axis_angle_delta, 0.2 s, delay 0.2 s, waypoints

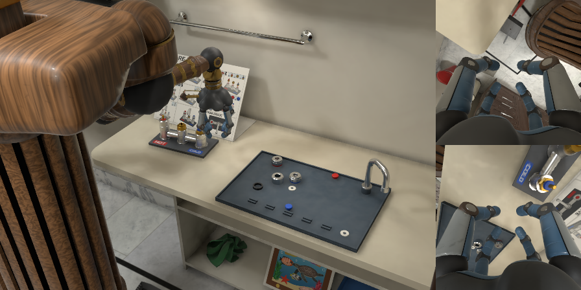R 693 -101 139, 0 0 -100, 92 -39 0, 56, tips 0 -37 179, 38 0 179, 0 38 179, -37 0 179. L 436 299 276, 0 0 -100, -26 -96 0, 60, tips 0 40 179, 39 0 179, 0 -40 179, -40 0 179. Base. Camera -692 -786 1067, 75 37 -54, 40 -91 -6

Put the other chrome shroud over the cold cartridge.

right position: -1.4 -5.4 -0.8; rotation: -0.19 0.14 0.97 1.8; gripper: 5.6; thumb: 0.0 0.0 0.0; index: 0.0 0.0 0.0; middle: 0.0 0.0 0.0; ring: 0.0 0.0 0.0
left position: 0.0 0.0 0.0; rotation: -0.10 -0.55 0.83 0.3; gripper: 6.0; index: 0.0 0.0 0.0; middle: 0.0 0.0 0.0; ring: 0.0 0.0 0.0
base: 0.0 0.0 0.0
